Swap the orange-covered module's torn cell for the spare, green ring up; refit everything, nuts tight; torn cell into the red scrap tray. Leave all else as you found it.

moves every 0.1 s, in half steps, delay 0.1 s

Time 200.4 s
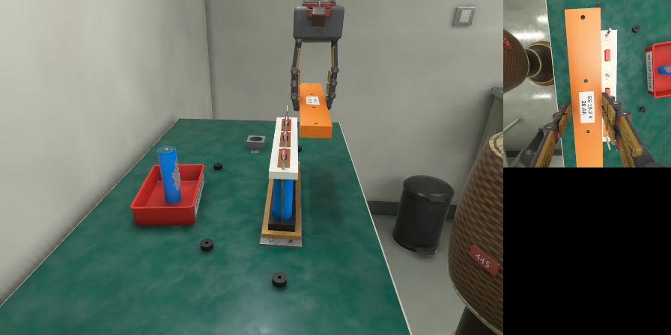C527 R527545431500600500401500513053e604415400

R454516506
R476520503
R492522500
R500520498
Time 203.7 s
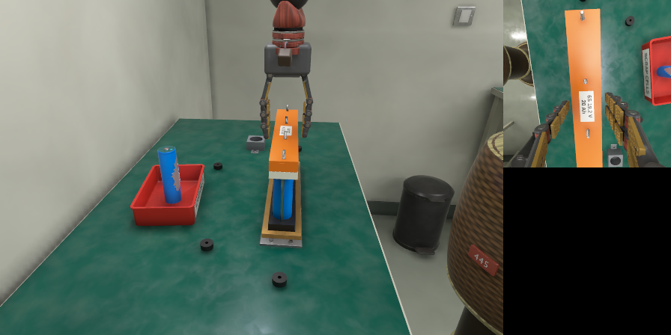C527 R517559432500600500401500512070e593422404

R493430486500486500500
R470438463500470500500
R447458436500454498500
R433478423500448498500
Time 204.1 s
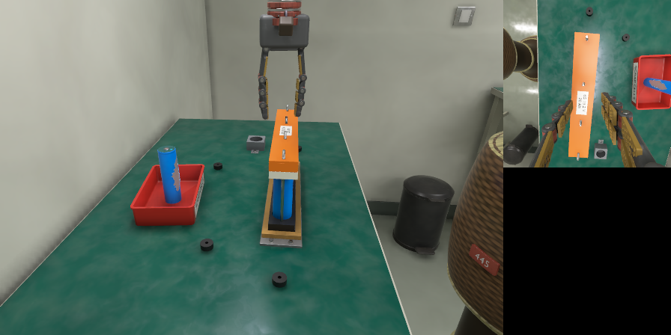C527 R511547424500600500400500491047e594419399

R430488419500446500500
R432494419500446500500
R436496419498446500500
R435508421498446502500
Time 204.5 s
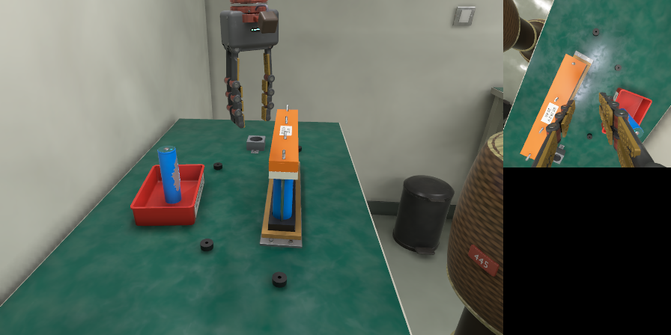C527 R495546407501600501412501452047e585424393

R435524425498446502500
R443546431498446502500
R449564438498448502500
R460580450500448502500
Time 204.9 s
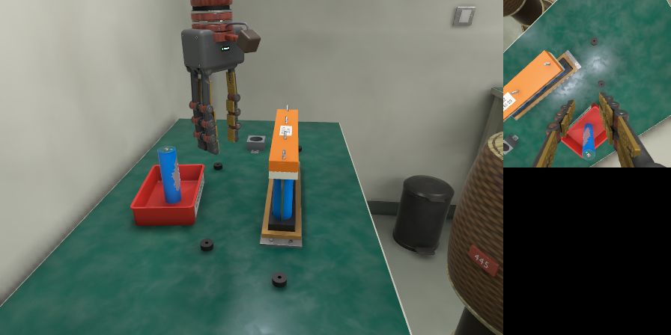C527 R480557390501600500442501418047e573433387

R472590463500446502500
R483598475498446502500
R489596485498450502500
R492588492498456502500
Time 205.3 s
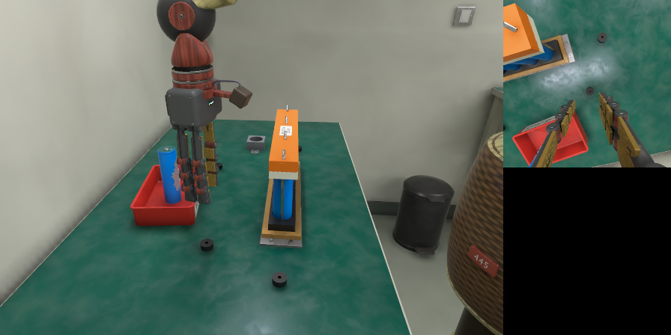C527 R476576385501600500474501403047e562446384

R498576496500460502500
R502558498500468502500
R502540498500478502500
R502520500
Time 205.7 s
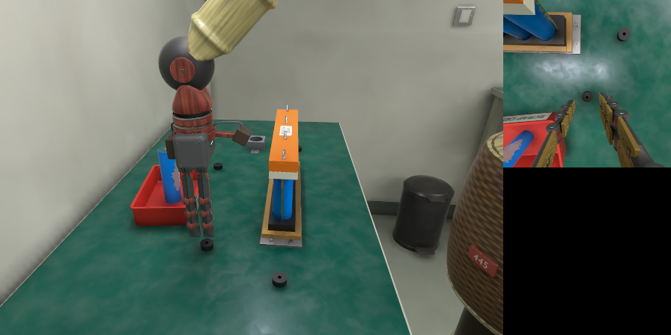C527 R475590384500600500499500400047e557453383

R504506500500496502500
hold
hold
hold
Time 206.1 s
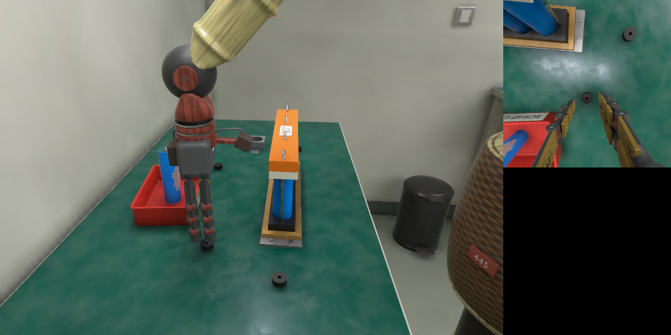C527 R475591384500600500500500400047e557454383

hold
R502498502
hold
R502496502
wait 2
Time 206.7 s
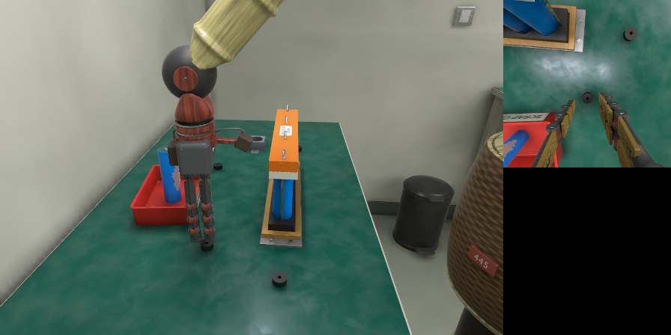C527 R475591385500600500500500400047e556454384

hold
R502512498500500500494
R504526498
R504534498
R502530500
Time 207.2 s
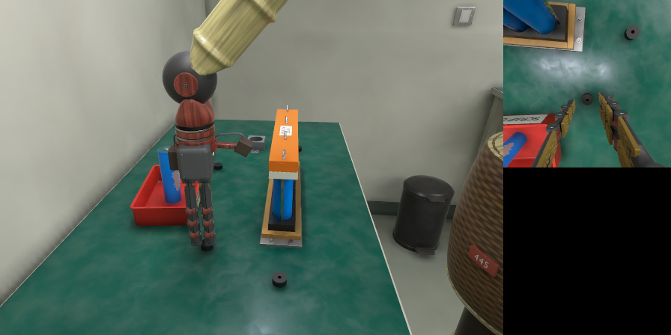C527 R475596384500600500500500400047e555457384

R504524500
R502516500
R502506500
hold
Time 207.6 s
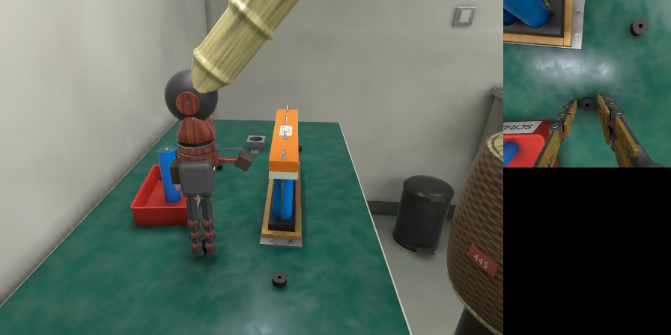C527 R475600385500600500500500400041e553460384

hold
R502496500500500500473
R502498500
hold
hold
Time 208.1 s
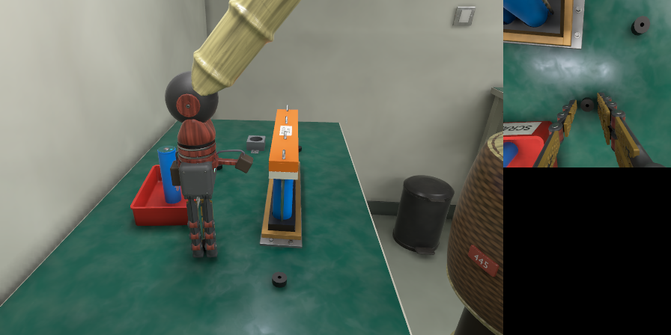C527 R475601385500600500500500400041e553460384

hold
hold
hold
hold
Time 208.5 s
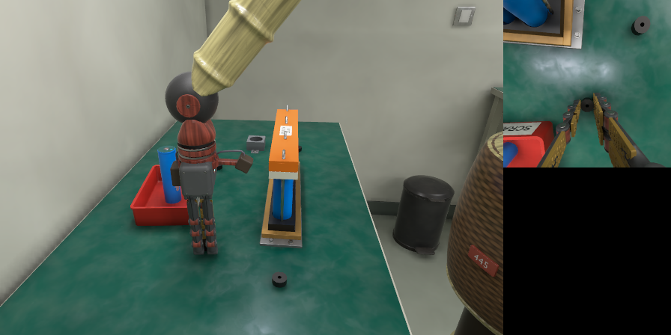C527 R475601385500600500500500400024e553460384

hold
hold
hold
hold
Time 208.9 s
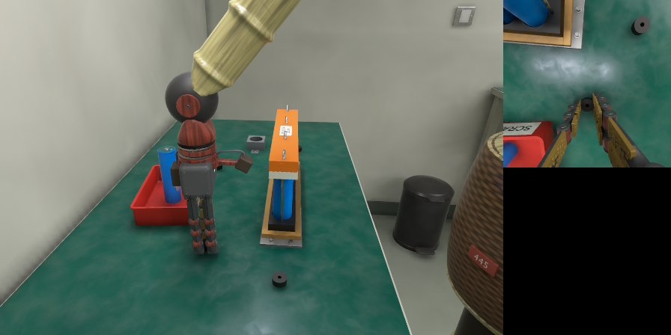C527 R475601385500600500500500400023e553460384

hold
hold
R502478500500498500500
R502456500500490500500
R504432500500466500500
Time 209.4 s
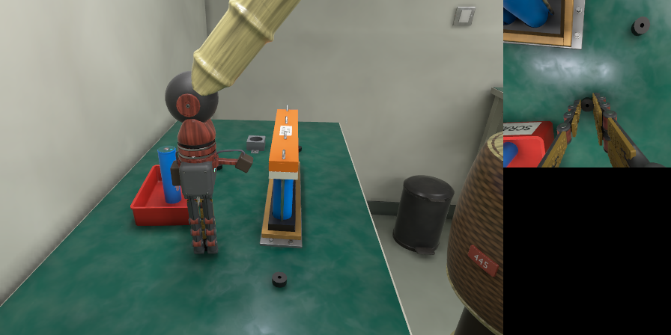C527 R475597385500600500503500400023e555457384

R506418502500440500500
R510402506500424498500
R514394511500414498500
R519392517500408498500
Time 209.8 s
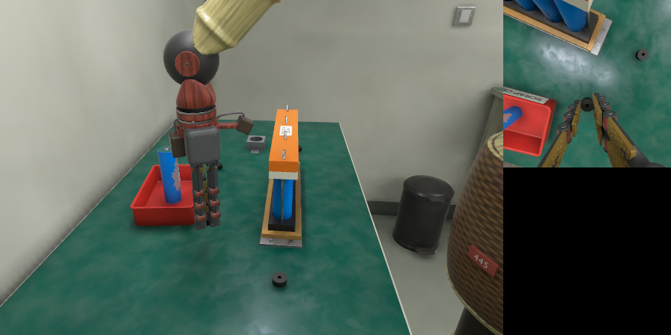C527 R477580386499600500546501411023e563445384

R527394523500406498500
R539398532500406498500
R548406540500408498500
R560420549500408498500
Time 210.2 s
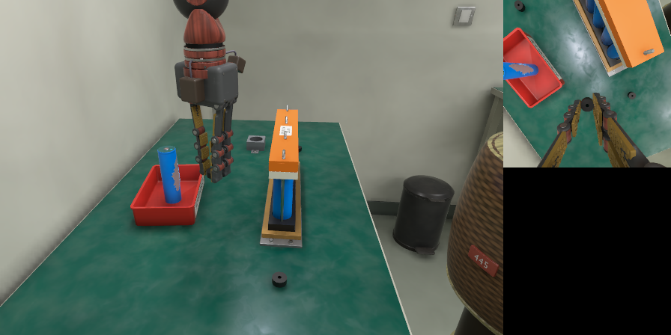C527 R485556392499600500596501470023e575431387

R567434559500406496500
R575450565500406496500
R579466568500408498500
R583482570500410498500
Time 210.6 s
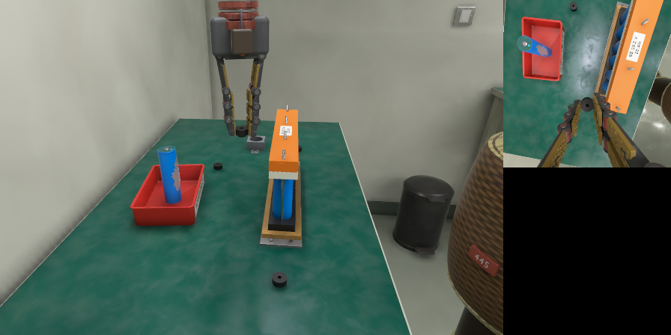C527 R500545406499600500592501539023e590421392

R581496568500412498500
R570510557500424498500
R552520544502438498500
R531528523502458498500
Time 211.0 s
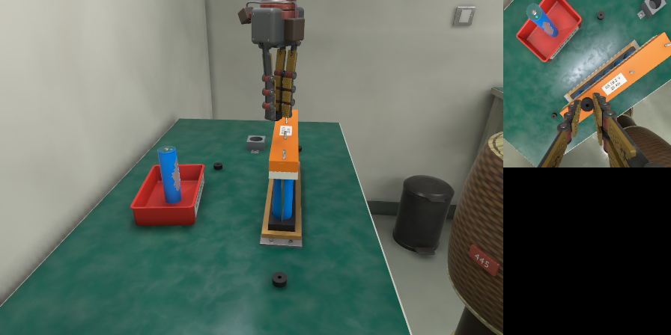C527 R515547419500600500556501583023e598418396

R514530507500476500500
R506518500
R504502500502498500500
hold
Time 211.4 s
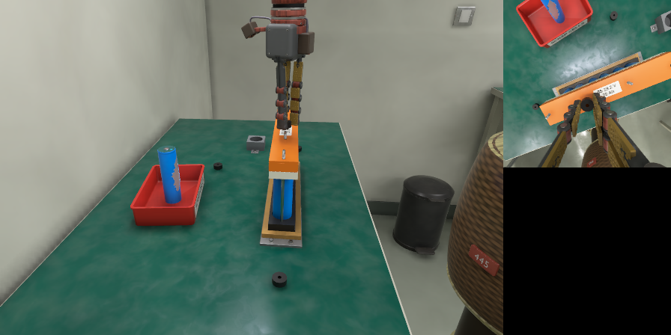C527 R516552420500600500547500589023e597419397

hold
hold
hold
R502502498
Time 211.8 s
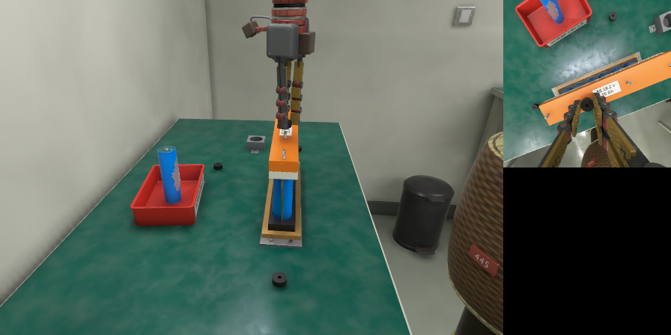C527 R516551420500600500547500588023e597419397

R502504498
R504504498
R504504498
R504504498
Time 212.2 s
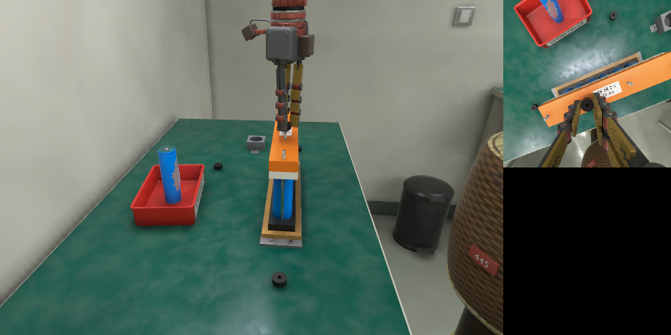C527 R516553420500600500547500588023e596419397

R502504498
R502502498
hold
hold
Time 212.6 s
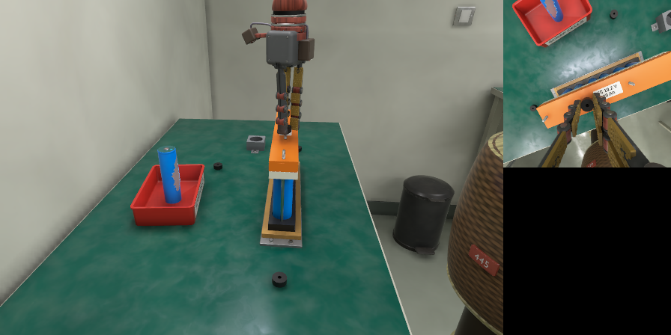C527 R516554420500600500547500588023e595420398

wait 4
R504496496
hold
hold
R502496498
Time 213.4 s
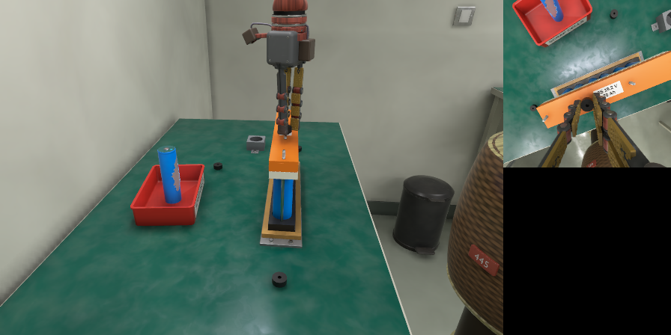C527 R516554419500600500547500588023e596420397

hold
R502500498
R502506498
R504510498
R504508498498508500500
R504502498500546500500
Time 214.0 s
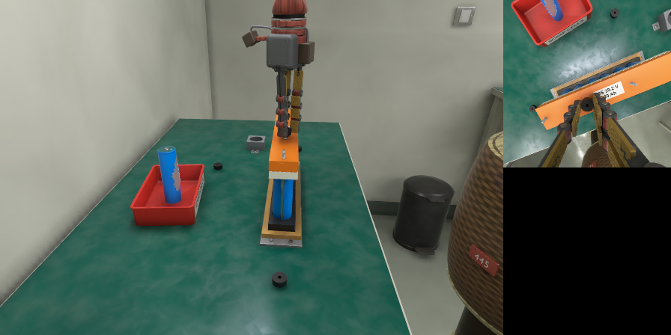C527 R516556420500600500547500588023e595421398

R502500498500588500500
R504500498500608500500
R504500498502612500500
R504500498500612500500
